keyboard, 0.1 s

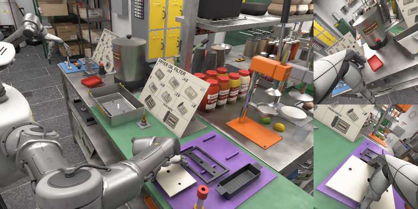R 68 659 598, -1 99 10, 83 -4 55, 104, tips 8 -17 129, 25 120 131, 6 117 133, -11 119 128. L -581 443 1286, 0 100 0, -72 0 -69, 104, tips 9 10 133, 25 -112 135, 7 -113 135, -11 -113 131. Base. Camera 676, 2 51 86, 100 -4 0

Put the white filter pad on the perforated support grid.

R> r4 thumb -1 -1 1
